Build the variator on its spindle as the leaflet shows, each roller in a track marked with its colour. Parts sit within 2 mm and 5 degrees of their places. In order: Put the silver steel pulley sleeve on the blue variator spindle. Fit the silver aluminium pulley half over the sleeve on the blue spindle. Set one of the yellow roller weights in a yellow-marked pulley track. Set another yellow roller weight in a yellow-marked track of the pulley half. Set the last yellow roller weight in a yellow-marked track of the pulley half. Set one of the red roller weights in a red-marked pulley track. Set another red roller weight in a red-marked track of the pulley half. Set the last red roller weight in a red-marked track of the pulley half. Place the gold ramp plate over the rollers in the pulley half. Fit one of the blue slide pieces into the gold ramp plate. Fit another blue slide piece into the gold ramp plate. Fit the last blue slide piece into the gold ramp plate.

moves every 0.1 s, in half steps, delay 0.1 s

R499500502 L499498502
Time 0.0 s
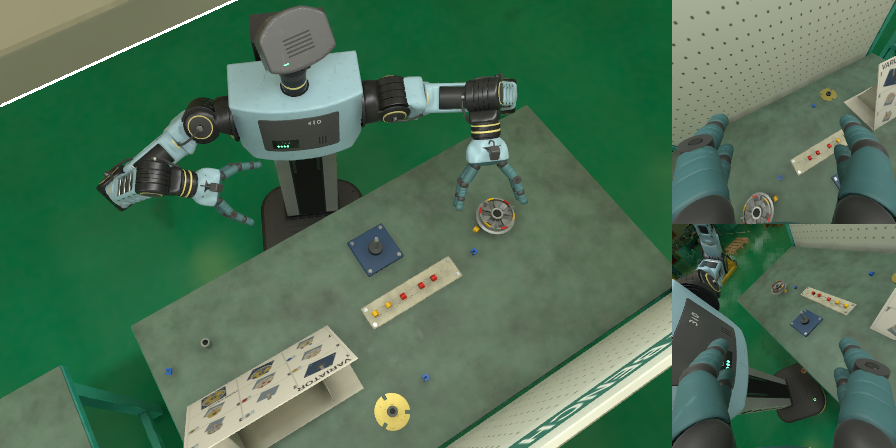C567 R454774386580558514486540409112t519434631i519566631m481566631r481434631e367800403 L587758373511562422401511495112t519566631i519434631m481434631r481566631e607782457

R499498502
R504494506505504498500
R511486511516508493500
R519474516528514490500e491486505
R528462522543520485500e486478509 L499500504
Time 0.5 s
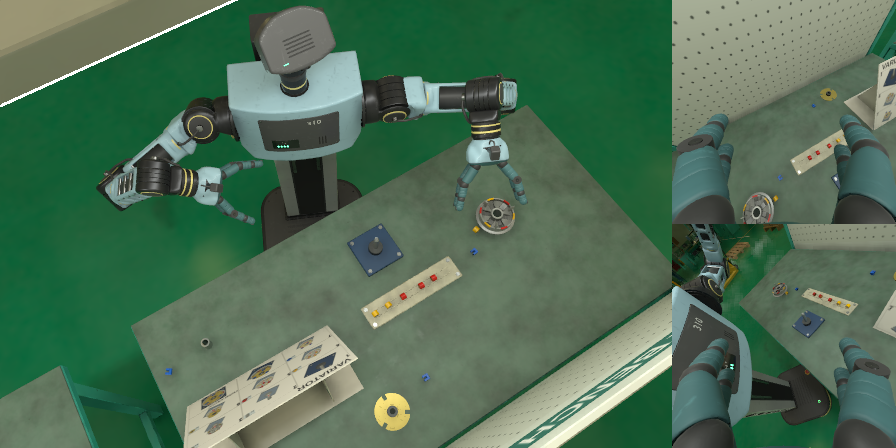C567 R455772386581556514485545412112t519434631i519566631m481566631r481434631e367800403 L587758372511562422401511495112t519566631i519434631m481434631r481566631e607782457

R535450525559526483500e480472512
R541438527574530476500e481470516
R545426527592534474500e477464519
R546414520609536470500e475460525
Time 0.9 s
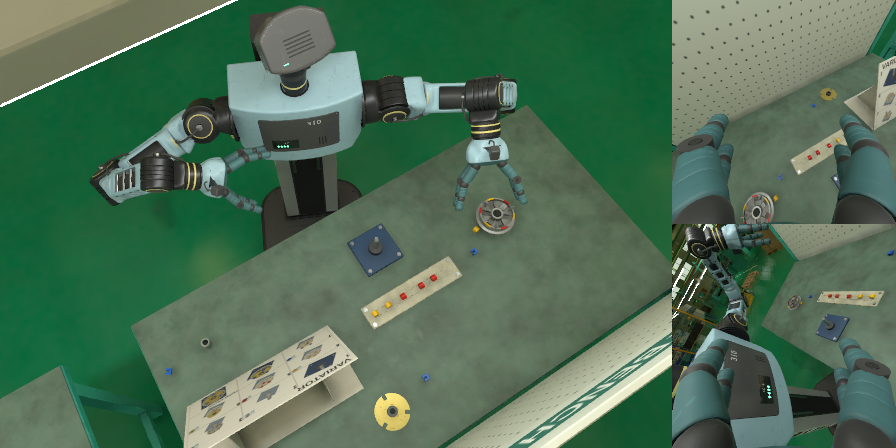C567 R462764390589542518479573435112t519434631i519566631m481566631r481434631e365795405 L587758373511562422401511495112t519566631i519434631m481434631r481566631e607782457

R544404513629538468500e476458527
R540394501648538464500e474454533
R533388483666536461500
R521386459686532454500
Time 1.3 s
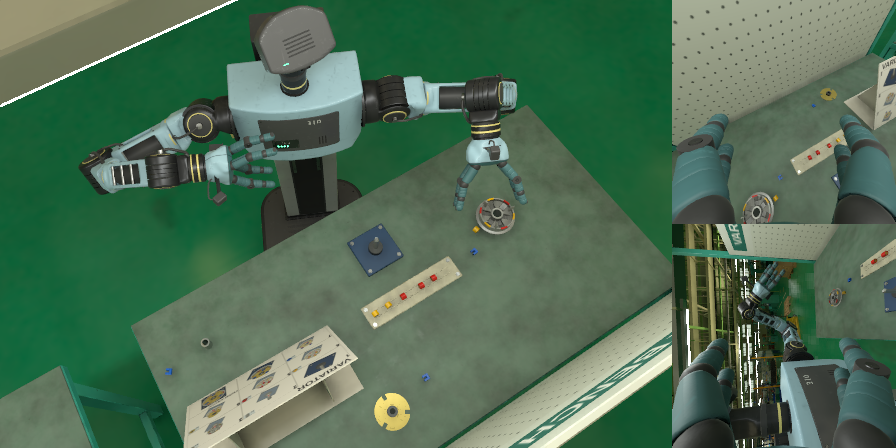C567 R469747392598511518487599506112t519434631i519566631m481566631r481434631e361787409 L587758373511562422401511495112t519566631i519434631m481434631r481566631e607782457

R505388429707524445500
R484402395729516432500
R467432362747506420500
R451476336754502410500
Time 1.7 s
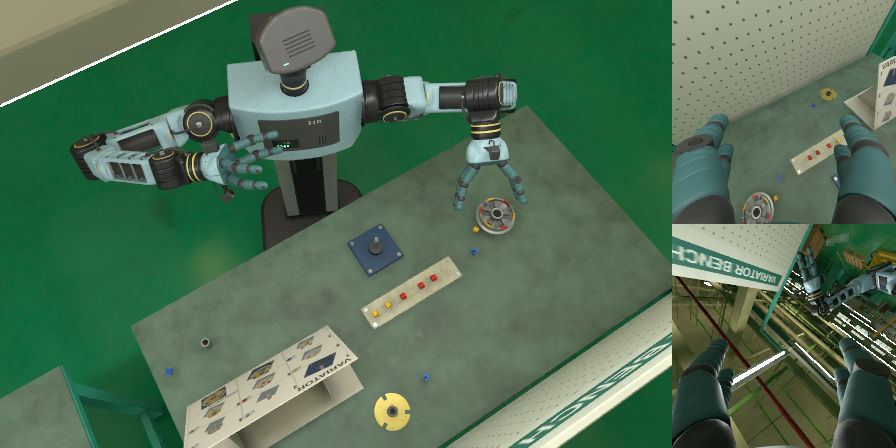C567 R470728380596472492516529594112t519434631i519566631m481566631r481434631e357780414 L587758373511562422401511495112t519566631i519434631m481434631r481566631e607782457

R442526326751502400500
R436572330746508396500e501500492
R433606350734518393500e505502483
R429618386716532397500e508498475
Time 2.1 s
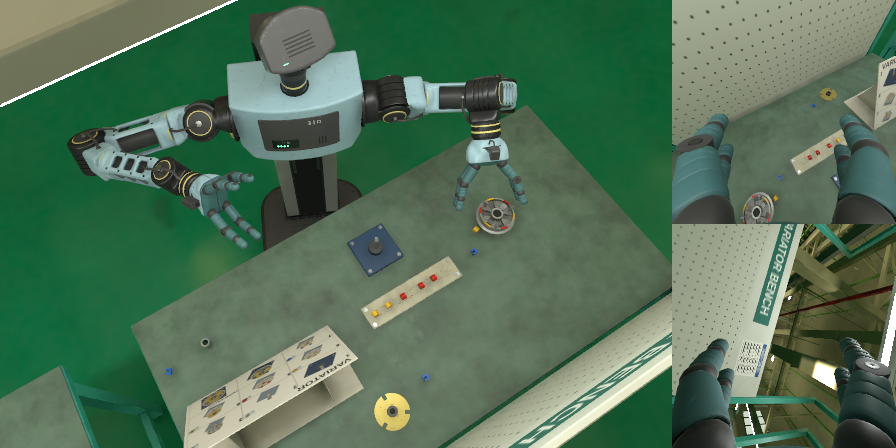C567 R460732350576471442494407537112t519434631i519566631m481566631r481434631e356778416 L587758373511562422401511495112t519566631i519434631m481434631r481566631e607782457

R430614427690544408500e510496470
R434602465665552422500e513492467 Le501500498
R441588498640556435500e513488462
R444574521620558449500e514486465
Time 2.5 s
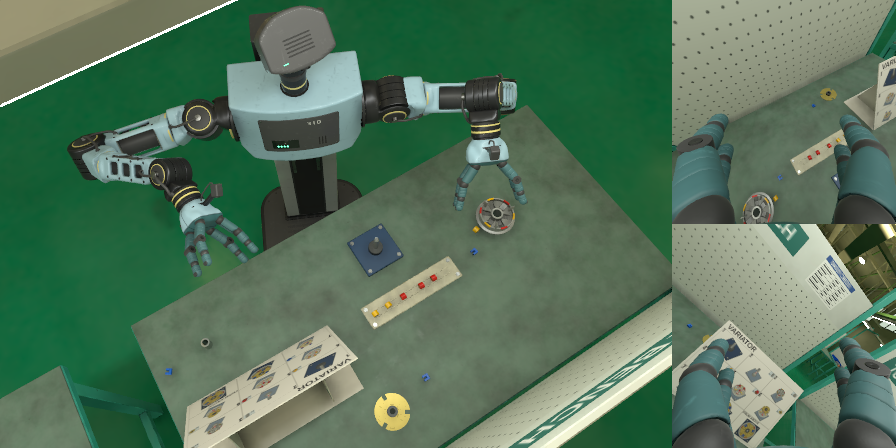C567 R449751337555517418443435449112t519434631i519566631m481566631r481434631e358777413 L587758373511562422401511495112t519566631i519434631m481434631r481566631e607782457

R449562536604556462500e515482467 L499498502e501500503
R454550546587552472500e514482469
R459540548572548481500e516480472
R466530547559542487500
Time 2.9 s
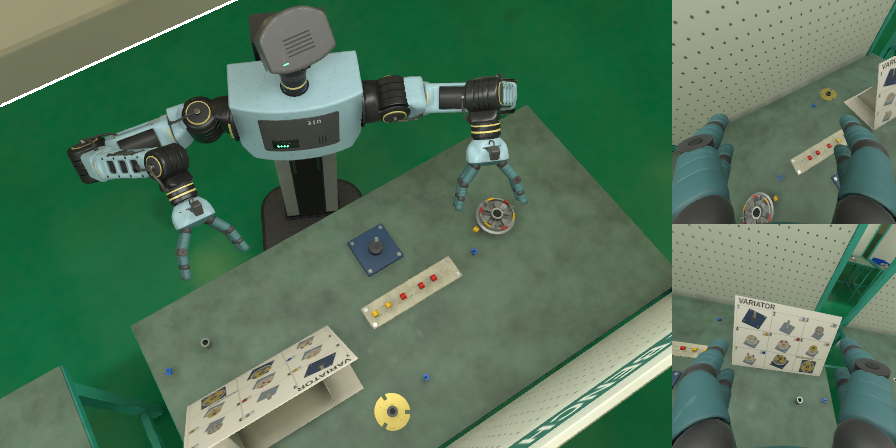C567 R440762342538553424417483447112t519434631i519566631m481566631r481434631e359774409 L587758373511562422401511495112t519566631i519434631m481434631r481566631e607782457

R471522540544534492500
R478514532532524496500
hold
R493502512
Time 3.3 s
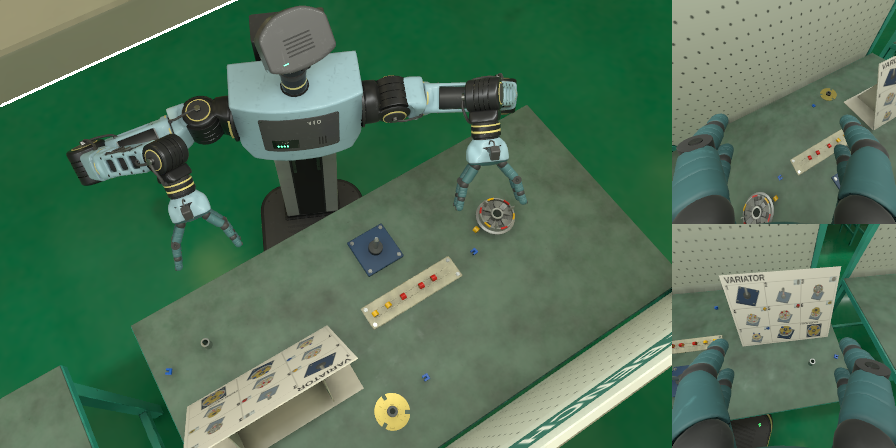C567 R436766348528569433408499461112t519434631i519566631m481566631r481434631e361772406 L587758373511562422401511495112t519566631i519434631m481434631r481566631e607782457

R498500506
hold
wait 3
R499498504
hold
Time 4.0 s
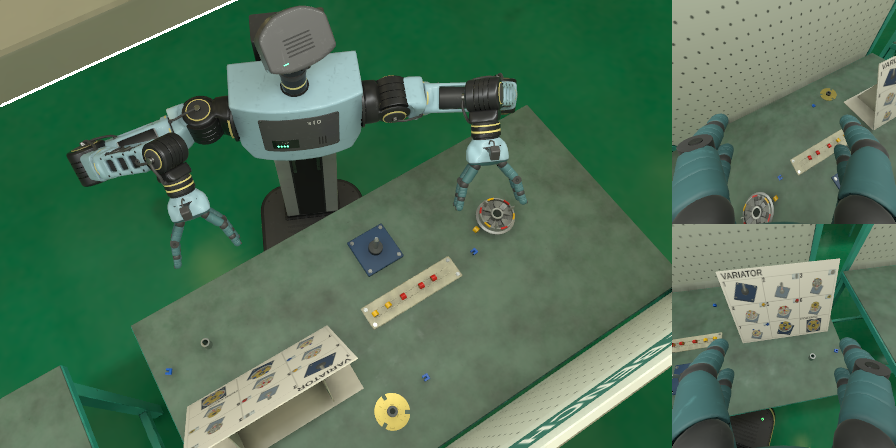C567 R435766349527571434407500462112t519434631i519566631m481566631r481434631e361772405 L587758372511562422401511495112t519566631i519434631m481434631r481566631e607782457

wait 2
R492520493t500503500i500496500m500496500r500503500
R487542480t500512500i500488500m500488500r500512500
R476574463t500512500i500488500m500488500
R469598449500502500500t500511500i500489500m500489500r500511500
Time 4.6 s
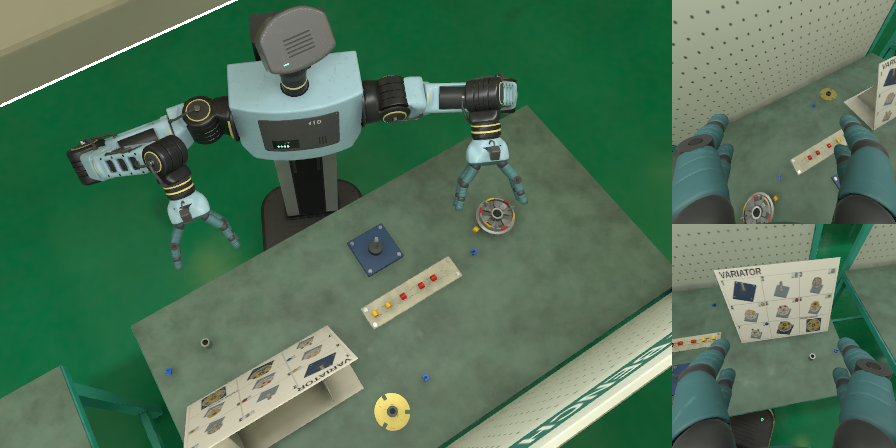C567 R434769348527571434407500462108t519438631i519562631m481562631r481437631e360772407 L587758373511562422401511495112t519566631i519434631m481434631r481566631e607782457

R464616438t500511500i500489500m500489500r500511500
R461624435t500511500i500489500m500489500r500511500
R460628432t500511500i500489500m500489500r500511500
R460630432t500511500i500489500m500489500r500511500
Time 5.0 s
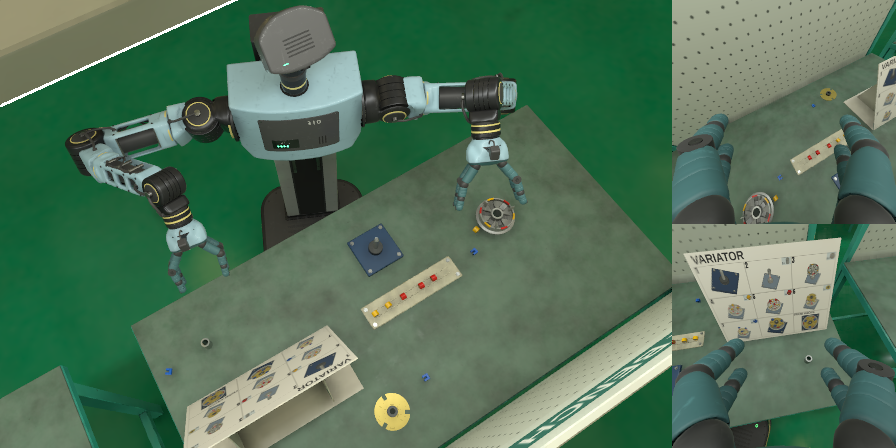C567 R429787338526571435407500463080t519453631i519549632m481549631r481451632e357775416 L587758373511562422401511495112t519566631i519434631m481434631r481566631e607782457

R460630432t500511500i500489500m500489500r500511500
R459628434t500511500i500489500m500489500r500511500
R461626437499500502500t500507500i500489500m500489500r500511500
R464622440t500505500i500495500m500495500r500505500
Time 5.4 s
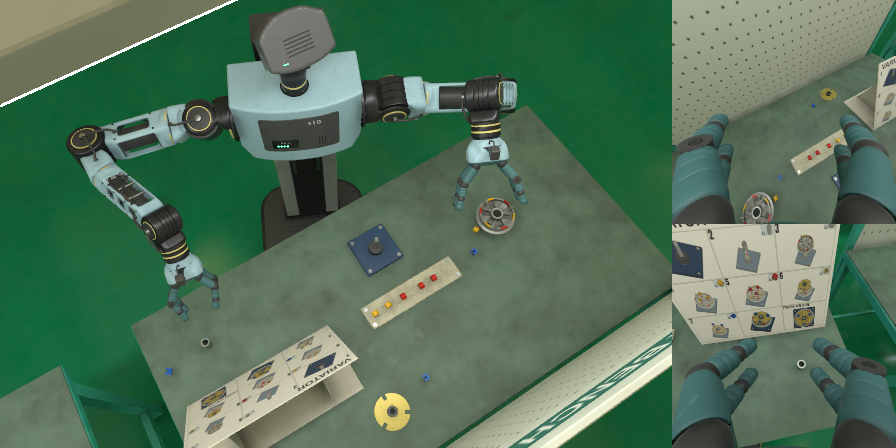C567 R423808326527571435407501463055t519466631i519536632m481536632r481463632e356777417 L587758373511562422401511495112t519566631i519434631m481434631r481566631e607782457

R467618444t500504500i500495500m500495500r500505500
R471610450t500504499i500495499m500495499r500505499
R479594466t500510497i500485496m500485496r500515496e511524478
R486572481t500501500i500498500m500498500r500502500
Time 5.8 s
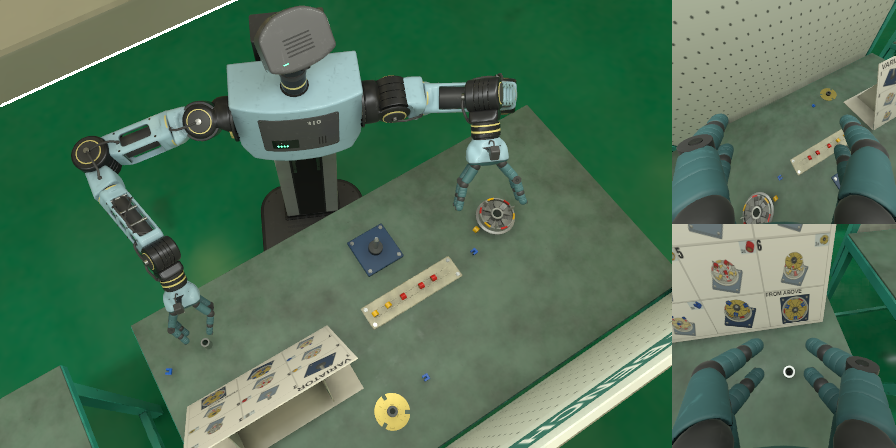C567 R418828316527571435407500462042t519472631i519530631m481530631r481470632e358783413 L587758372511562422401511495112t519566631i519434631m481434631r481566631e607782457

R494542493
hold
R499506502
Rt500499500r500499500
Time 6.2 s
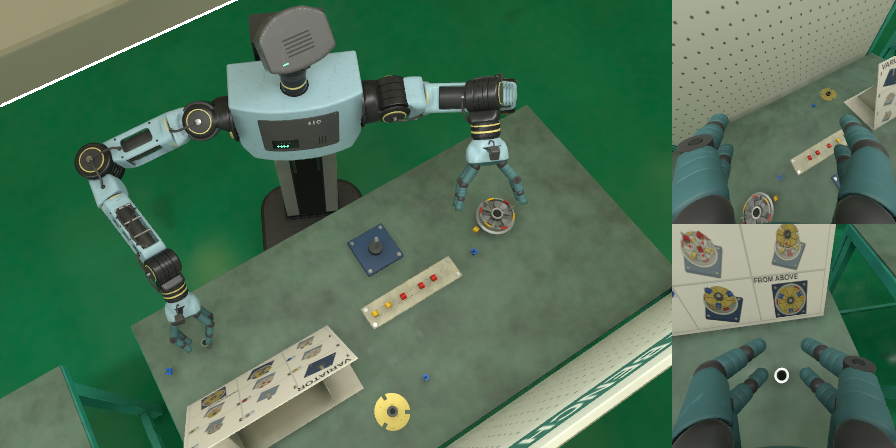C567 R416837313526571435407500463037t519473631i519526631m481526631r481473631e359785412 L587758373511562422401511495112t519566631i519434631m481434631r481566631e607782457

hold
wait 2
R502520501
R504540500
R506560500
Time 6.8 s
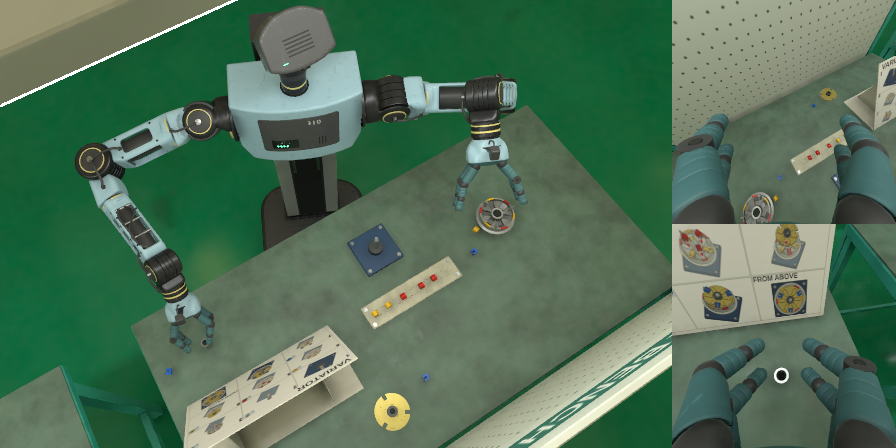C567 R416838313526571434407500463039t519473631i519527631m481527631r481473631e359785412 L587758373511562422401511495112t519566631i519434631m481434631r481566631e607782457

R504566500
R504562501
R501550503
R501532503
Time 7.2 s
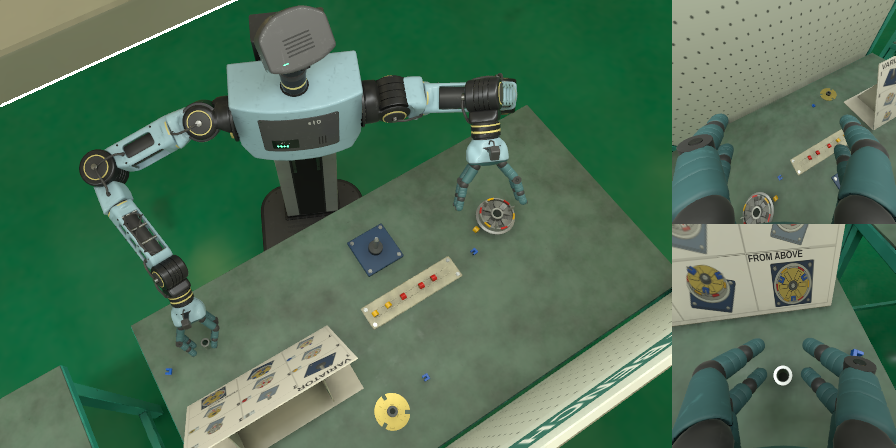C567 R417848313526571435407500463039t519472631i519527631m481527631r481473631e360789410 L587758372511562422401511495112t519566631i519434631m481434631r481566631e607782457

hold
R499504502
hold
hold
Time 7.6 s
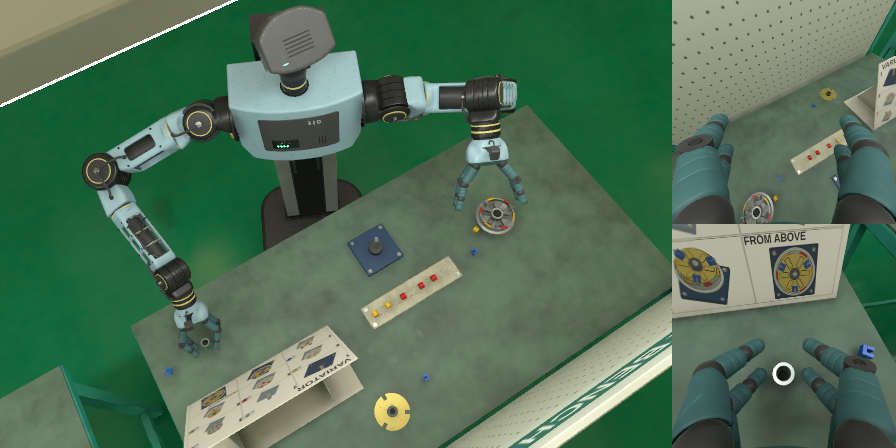C567 R417852313526571434407500463039t519472631i519527631m481527631r481473631e361791409 L587758373511562422401511495112t519566631i519434631m481434631r481566631e607782457

Rt500511500i500489500m500489500r500511500
Rt500504499i500494499m500494499r500506499
Rt500504500i500495500m500495500r500504500
Rt500505500i500494500m500494500r500505500
Rt500505499i500494498m500494498r500506498
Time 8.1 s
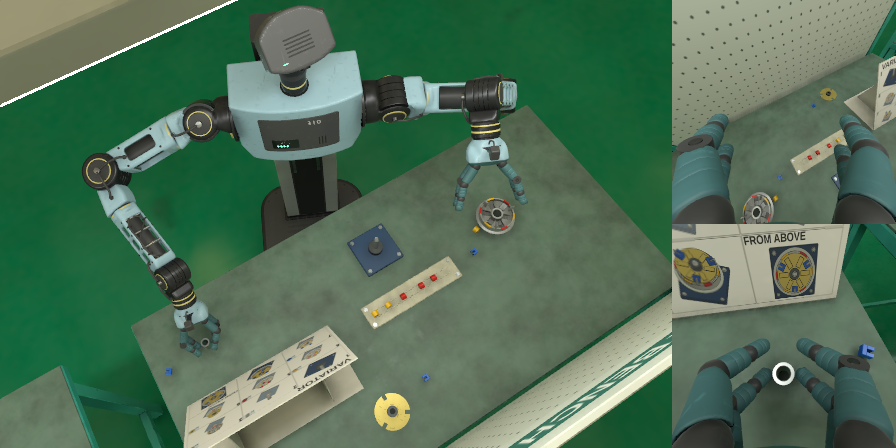C567 R417852313526571434407500463027t519478631i519521631m481521631r481479631e361791409 L587758372511562422401511495112t519566631i519434631m481434631r481566631e607782457

Rt500509497i500487495m500487495r500513495
Rt500501499i500497499m500497499r500503499
Rt500504499i500492498m500490497r500509497
Rt500507498i500489496m500483494r500516494
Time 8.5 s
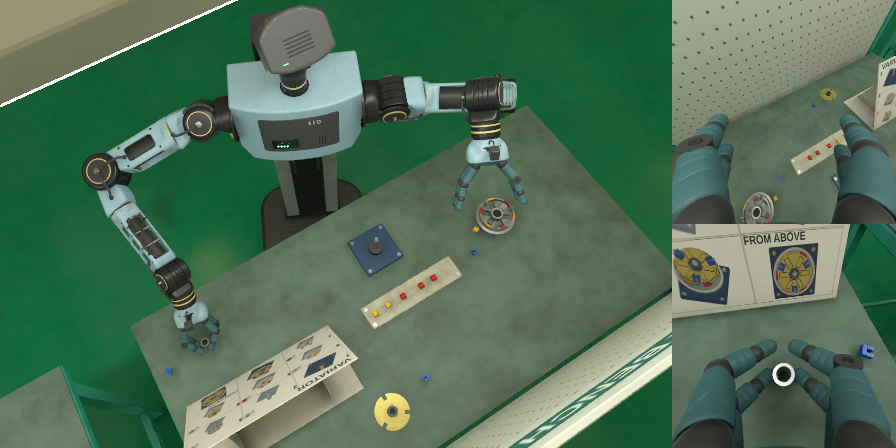C567 R417852313526571435407500463012t519485629i519512629m481518630r481481630e361791409 L587758372511562422401511495112t519566631i519434631m481434631r481566631e607782457

Rt500510497i500486494m500480492r500519493
Rt500507497r500519493
Rt500503499i500496498m500483493r500518493
R503488503t500493503i500512505m500500501r500502501
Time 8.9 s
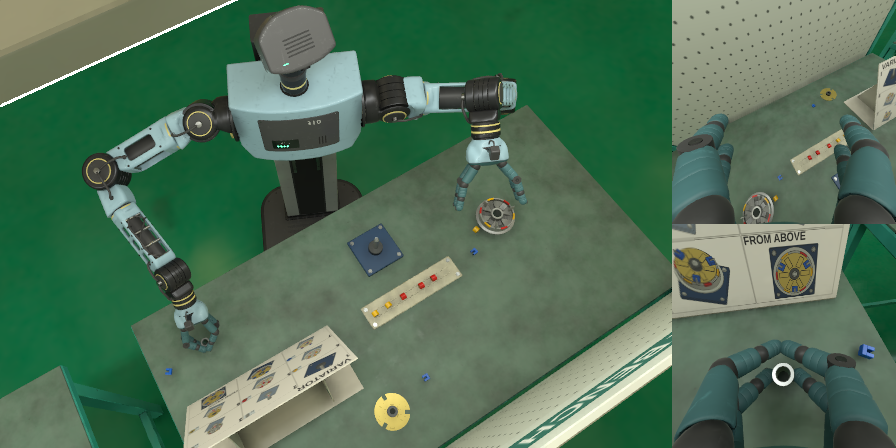C567 R417852313526571434407500463000t519491628i519504626m481516630r481482630e361791409 L587758372511562422401511495112t519566631i519434631m481434631r481566631e607782457

R506470507r500503501
R527456517500496500500
R561454537500492500500i500506502m500498500r500505500
R594458557500488500500t500499501m500497500
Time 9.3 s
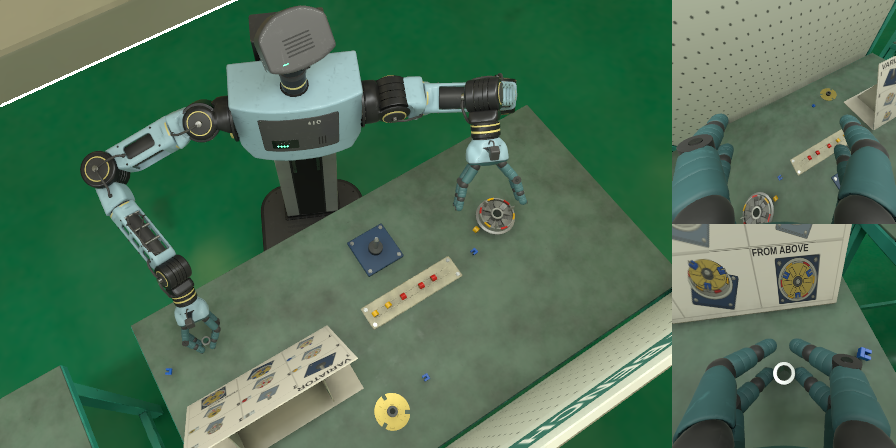C567 R420848314527571435407500462013t519485630i519514630m481519632r481482632e360789410 L587758372511562422401511495112t519566631i519434631m481434631r481566631e607782457

R620460572501484498500m500496499r500505499
R632462580501482498500m500495499
R639464583501482498500m500494498r500505498e522522466
R640466586500480500500e533530455
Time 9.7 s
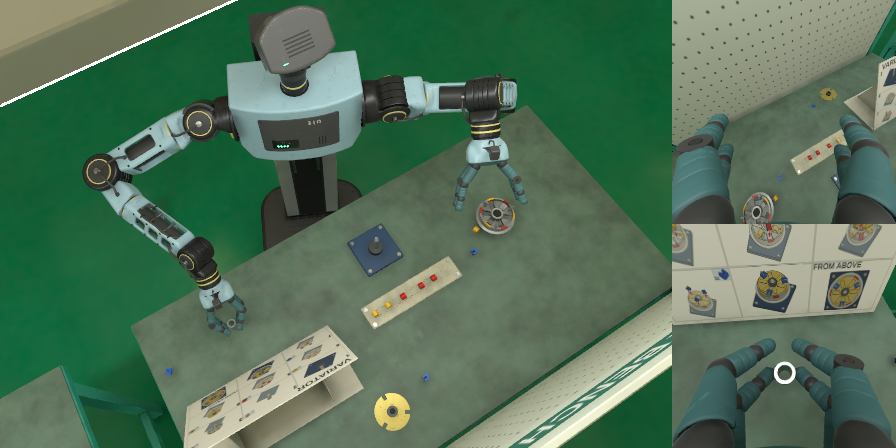C567 R439841326532571437411500454016t519484631i519516631m481519632r481482632e361791408 L587758373511562422401511495112t519566631i519434631m481434631r481566631e607782457

R641466584500480500500m500493498e544536444
R640466586500480500500m500493498r500506498e557544439
R640466586501482498500e570548433
R640466586501482498500m500493497r500507497e585548428
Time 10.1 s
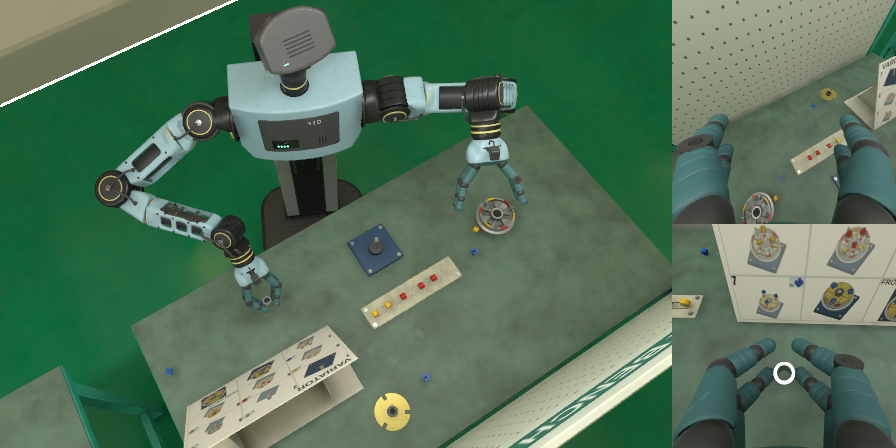C567 R463836340539571441417500445016t519484631i519516631m481518632r481482632e368796400 L587758372511562422401511495112t519566631i519434631m481434631r481566631e607782457

R640466586501480498500m500492497e602546427
R638466585500480500500e615542427
R638466585500480500500m500492497e628536433
R638466585500482500500m500492497r500508497e638528439
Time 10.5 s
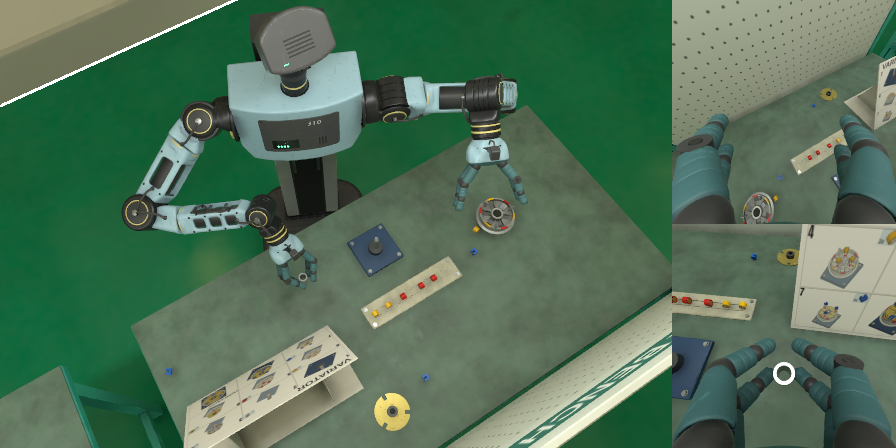C567 R486831354545571446423500436016t519484631i519516631m481518631r481482631e384804388 L587758372511562422401511495112t519566631i519434631m481434631r481566631e607782457

R638466585501482498500m500491497e646518448
R636466585501482498500r500509497e649510461
R635466584499480497500e647502472
R629470582498480499500m500491497e642494484
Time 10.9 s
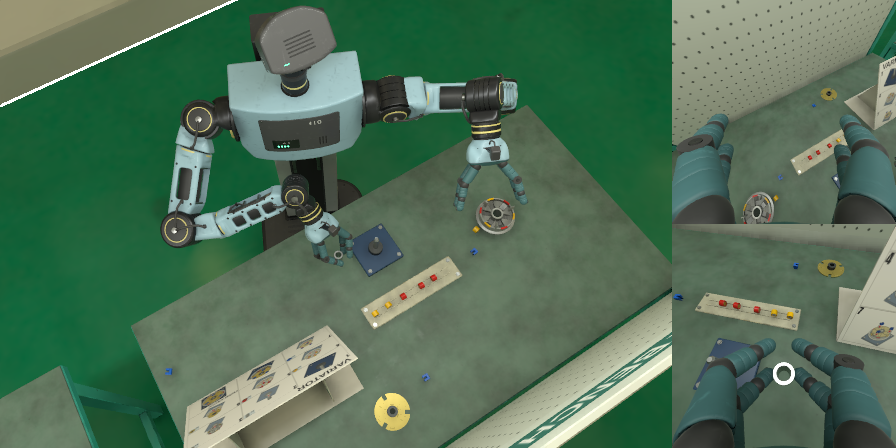C567 R510825367550571451430500429016t519484631i519516631m481517631r481482631e408808378 L587758372511562422401511495112t519566631i519434631m481434631r481566631e607782457

R620476578499482497500m500490497r500510497
R599488565501486498500
R569504547501490498500
R539514526r500511497
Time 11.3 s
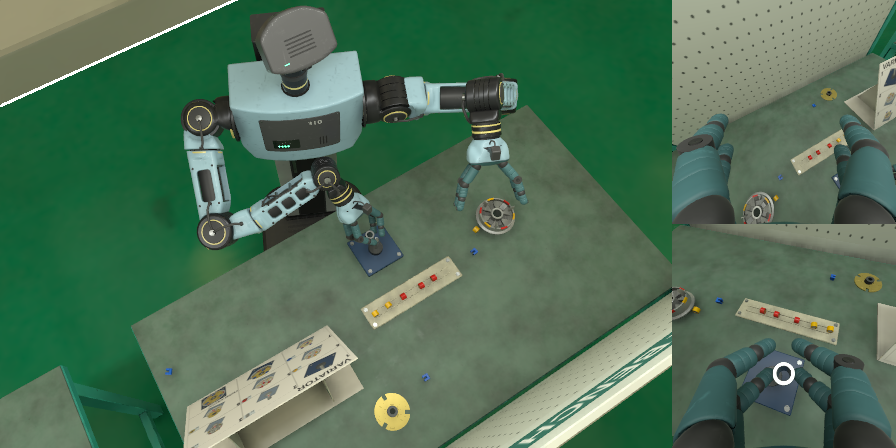C567 R529822379554571455436500423016t519484631i519516631m481517631r481482631e430808377 L587758373511562422401511495112t519566631i519434631m481434631r481566631e607782457

Rm500490497
R502506505r500512496
Rm500489497
hold
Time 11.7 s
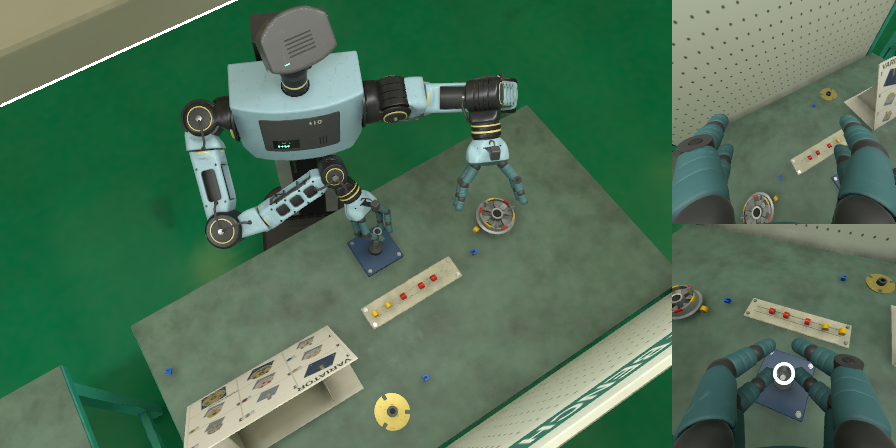C567 R533824382555571456438500422016t519484631i519516631m481518631r481482632e435808378 L587758372511562422401511495112t519566631i519434631m481434631r481566631e607782457

Rm500488496
Rr500512496
Rr500513495
hold
Rm500487495
Rr500513495
hold
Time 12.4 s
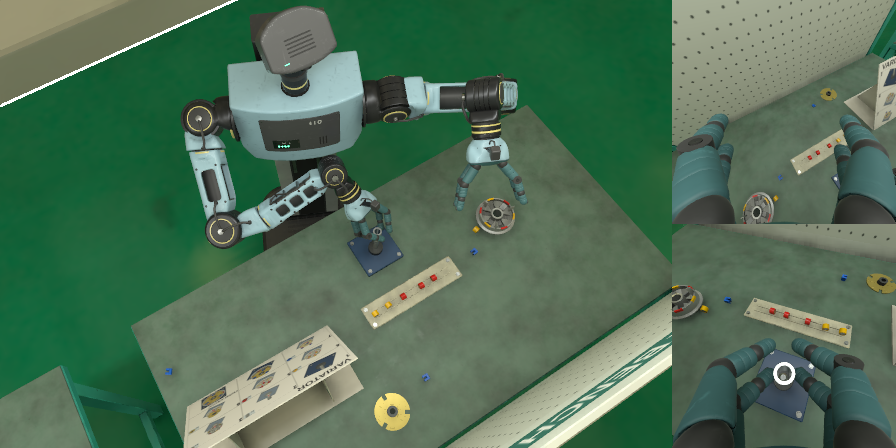C567 R533824382556571456438500422016t519484631i519516631m481517632r481483631e435809378 L587758373511562422401511495112t519566631i519434631m481434631r481566631e607782457

R497502501
R499518502m500486495r500514495
R500536504
R500546504e491512505
R499550504m500486494
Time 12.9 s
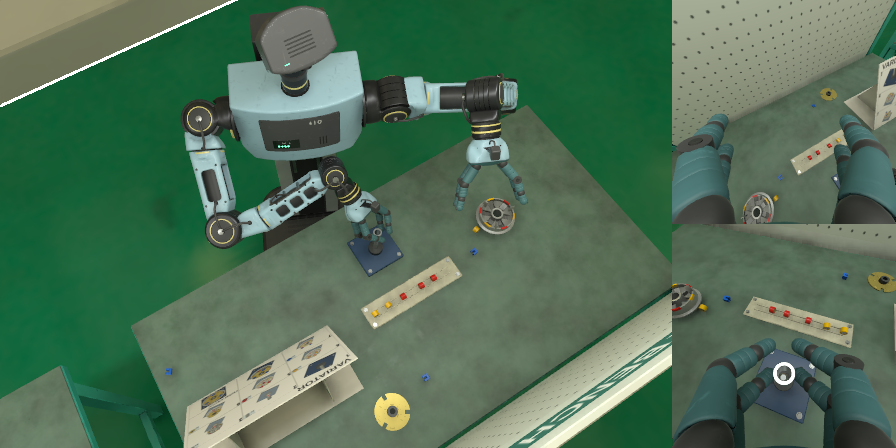C567 R533827382556571456438500422016t519484631i519516631m481517632r481483631e434810379 L587758373511562422401511495112t519566631i519434631m481434631r481566631e607782457

R497556503r500515494
R497566503m500485494
R497566501
R497560501e490516509
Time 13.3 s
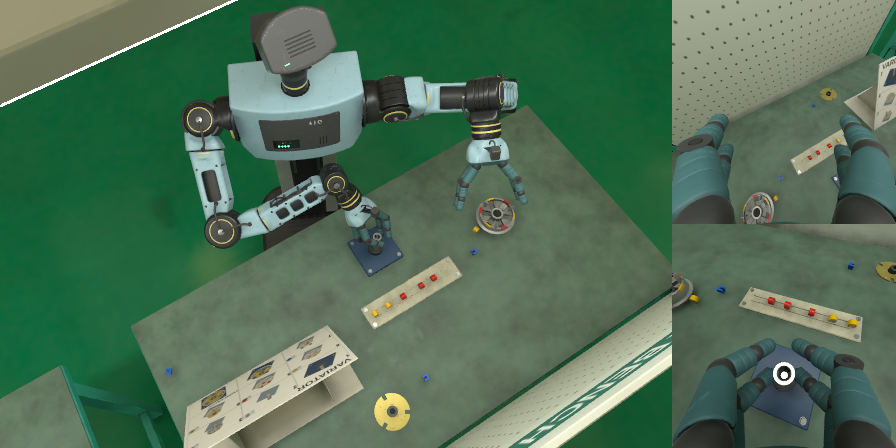C567 R533836382555571456438500422016t519484631i519516631m481517631r481483631e432813380 L587758373511562422401511495112t519566631i519434631m481434631r481566631e607782457

R497538503e494508504
Rm500484494r500516494
hold
R497500501
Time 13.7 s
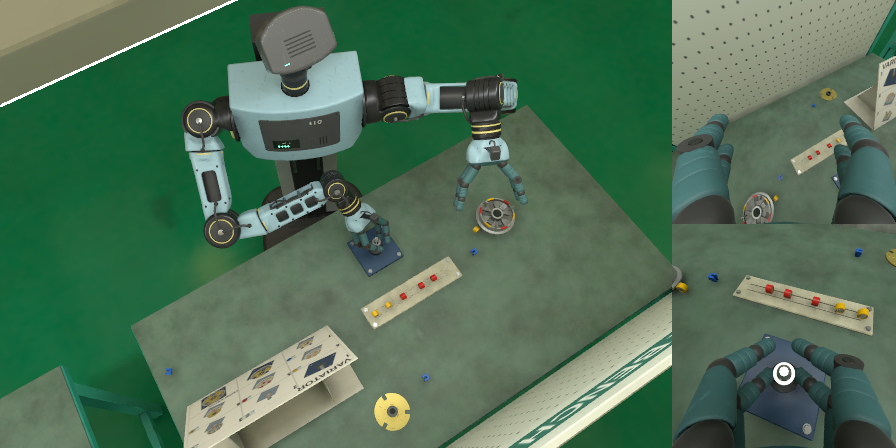C567 R533844382556571456438500422016t519484631i519516631m481517631r481483631e431815381 L587758373511562422401511495112t519566631i519434631m481434631r481566631e607782457

hold
hold
Rm500483494r500517494
Rr500517493
Rm500483493
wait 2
R497498501t500488499i500512500m500495495r500505495
Rt500488500m500497496r500503496
Ri500511500m500499496r500501496
